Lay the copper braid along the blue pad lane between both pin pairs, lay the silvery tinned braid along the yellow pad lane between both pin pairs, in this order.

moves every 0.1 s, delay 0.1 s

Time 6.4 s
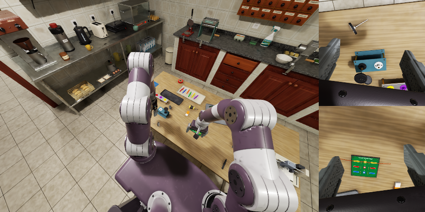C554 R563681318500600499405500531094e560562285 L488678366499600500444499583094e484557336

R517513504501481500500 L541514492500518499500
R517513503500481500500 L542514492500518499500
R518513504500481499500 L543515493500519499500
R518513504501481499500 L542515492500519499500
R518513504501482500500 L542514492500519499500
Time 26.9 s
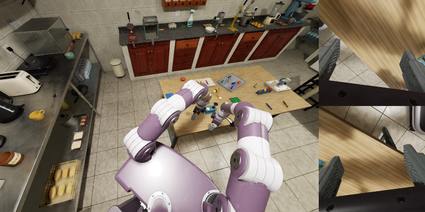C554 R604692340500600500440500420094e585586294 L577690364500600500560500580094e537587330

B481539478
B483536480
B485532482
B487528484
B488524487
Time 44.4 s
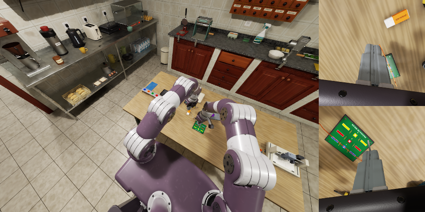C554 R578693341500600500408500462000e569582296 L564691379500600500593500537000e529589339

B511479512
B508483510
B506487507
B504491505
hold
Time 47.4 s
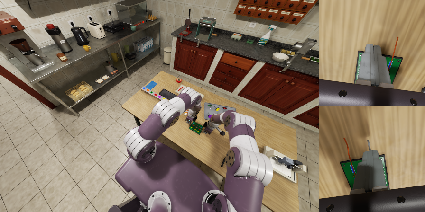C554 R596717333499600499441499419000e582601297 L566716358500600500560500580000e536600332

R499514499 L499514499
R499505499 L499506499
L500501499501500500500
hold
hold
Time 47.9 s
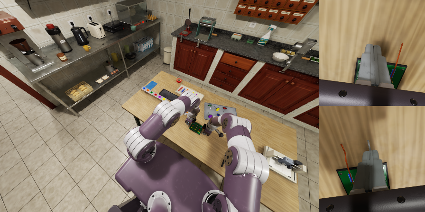C554 R597723333500600500441500419000e583607297 L566722358500600500559500581000e537606332

hold
hold
L499499500
hold
hold
hold
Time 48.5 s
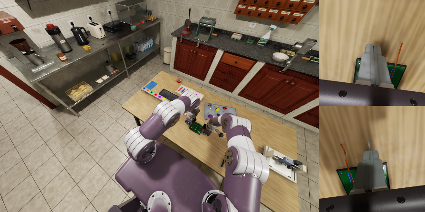C554 R596723333500600500441500419000e583607297 L566722358500600500559500580000e537606332

hold
hold
hold
hold
hold
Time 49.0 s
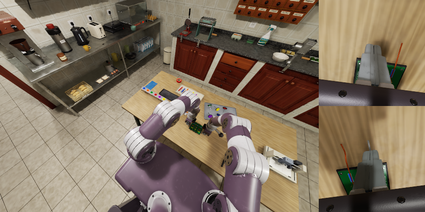C554 R596723333500600500441500419000e583607297 L566722358500600500559500580000e537606332

hold
hold
R501502499 L500501500
R502505498 L500504500
R501506498 L500507499
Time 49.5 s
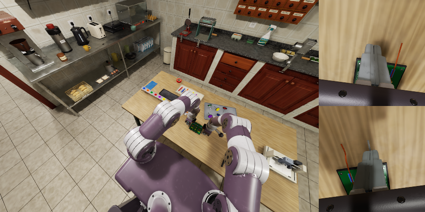C554 R597724333500600500441500419000e583608297 L566722358500600500559500580000e537607333

R501506499 L499508499
R501506499 L499508500
R500506498 L499507499
R500504498 L499504499
hold
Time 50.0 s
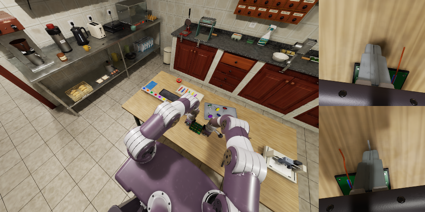C554 R597727333500600500441500419000e583611297 L567726358500600500559500580000e537611333

hold
hold
R500499499500500499515 L498499499500500500515
hold
hold
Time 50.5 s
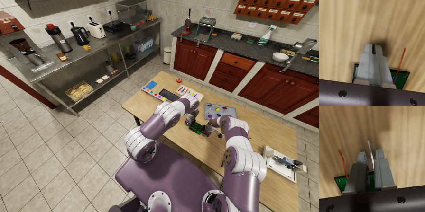C554 R597728333500600500441500419015e583611297 L566727358500600500559500580015e537611333

hold
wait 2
R500491499500500500506 L500491500500500500506
R500482498500500500530 L499481500500500500530
R502470496 L496468502
R505460494500500500540 L493459503500500500526
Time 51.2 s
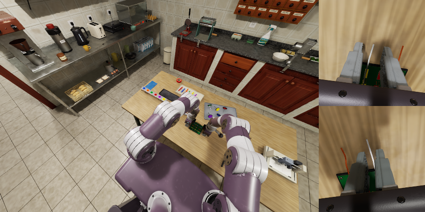C554 R597724332500600500441501419015e583608297 L566723358500600500559500580044e537607332

R507453494499500500540 L492454505
R508453493499500501540 L492453505500500501517
R507458494499500501534 L493457505
R506465495499500500531 L493465504499500500506
R504474496 L495475503
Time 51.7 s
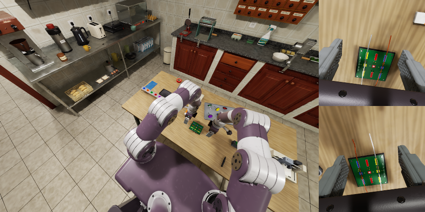C554 R601701330500600500441500419094e585585291 L562699361501600501559499580094e531585332

R502483497 L497483501
R501491498 L498491500500500501500
hold
hold
L500499499
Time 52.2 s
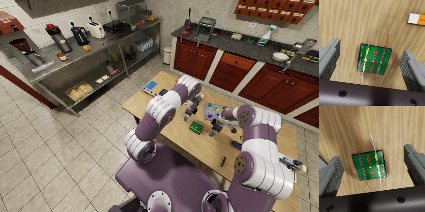C554 R602694329500600500441500419094e585581290 L561693362500600500559500581094e530581332

hold
hold
hold
hold
hold
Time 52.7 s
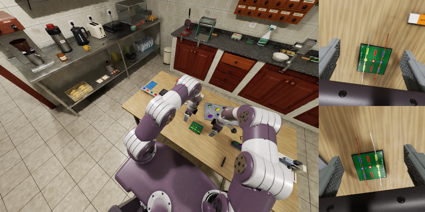C554 R602695329500600500441500419094e584582290 L561693362500600500559500580094e530581332

hold
hold
hold
hold
hold
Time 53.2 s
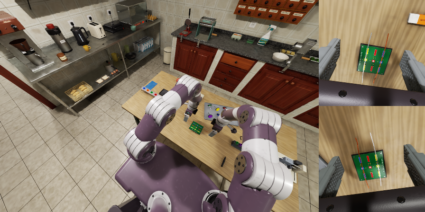C554 R602695329500600500441500419094e584582290 L561693362500600500559500580094e530581332

done
